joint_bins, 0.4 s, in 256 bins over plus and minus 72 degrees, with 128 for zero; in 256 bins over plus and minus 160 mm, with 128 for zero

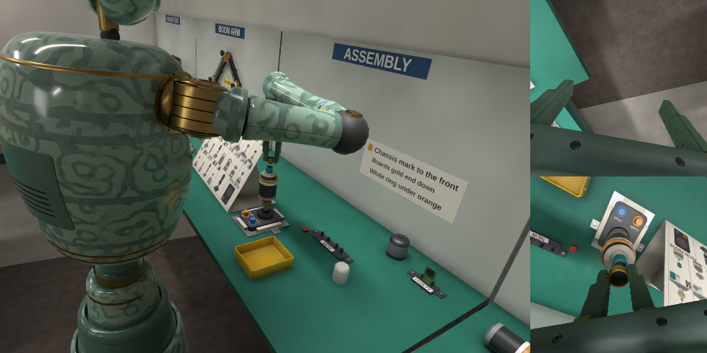R joints 81 53 -75 121 125 -120 97, 400 -223 230, 0 0 -100, -18 98 0, 24. L joints 71 77 -74 112 114 -103 92, 401 400 180, 0 1 -100, -42 91 1, 110. Torso joints 371. Base. Camera -435 -657 623, 79 43 -44, 50 -86 8

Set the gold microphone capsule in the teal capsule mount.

126 128 128 128 125 130 127 44 128 128 128 128 128 128 128 255 128 128 128 128
